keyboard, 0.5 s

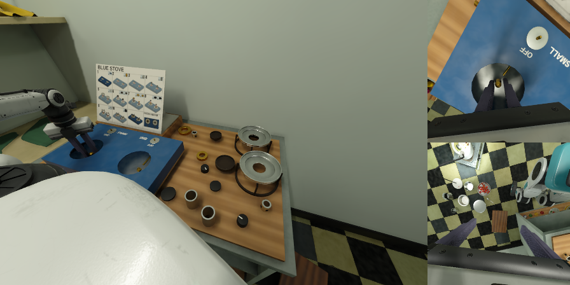R 388 307 -215, 0 100 0, -76 0 64, 128. L -549 460 448, 0 100 0, 90 1 44, 26. Base. Head 40 41. Camera 518, 0 66 75, 100 0 0

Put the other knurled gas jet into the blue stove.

L> d28 r66 w8 q3
